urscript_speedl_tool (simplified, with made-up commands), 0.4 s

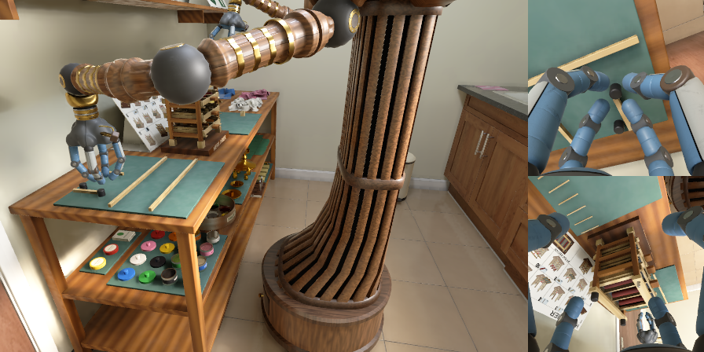R -171 123 1629, -14 97 -22, 18 -19 -97, 140, tips 0 -80 179, 79 0 179, 0 79 179, -79 0 179. L -487 413 843, 1 100 1, 23 0 -97, 29, tips 0 24 178, 24 0 179, 0 -25 179, -25 0 179. Base. Camera 1302, 0 44 90, 100 0 0

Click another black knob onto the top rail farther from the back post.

right: speedl(in_tool([0.000, -0.001, 0.000, 0.00, 0.00, 0.00]), a=5)
right: rq_move(72)
right: set_thumb([0.000, 0.000, 0.000])
right: set_index([0.000, 0.000, 0.000])
right: set_middle([0.000, 0.000, 0.000])
right: set_ring([0.000, 0.000, 0.000])
left: speedl(in_tool([0.000, 0.001, 0.011, 0.00, 0.00, 0.00]), a=5)
left: rq_move(217)
left: set_thumb([0.000, 0.000, 0.000])
left: set_index([0.000, 0.000, 0.000])
left: set_middle([0.000, 0.000, 0.000])
left: set_ring([0.000, 0.000, 0.000])
set_base([0.000, 0.000, 0.000])
